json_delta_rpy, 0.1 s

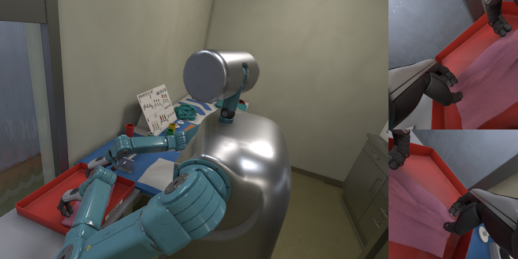R 534 -119 35, 0 0 -100, 98 20 0, 27, tips 15 26 124, 21 67 125, 4 68 125. L 485 58 33, 0 0 -100, -98 -20 0, 26, tips 16 -27 123, 21 -67 125, 4 -69 125. Base. Camera 1 558 724, 19 -89 -41, -94 -29 17

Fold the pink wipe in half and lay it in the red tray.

{"right": {"position": {"x": -1.0, "y": -0.1, "z": 0.1}, "rotation": {"roll": 0.0, "pitch": 0.0, "yaw": 0.3}, "grip": 0.30}, "left": {"position": {"x": -0.9, "y": 0.0, "z": 0.0}, "rotation": {"roll": -0.2, "pitch": 0.1, "yaw": 0.2}, "grip": 0.33}}
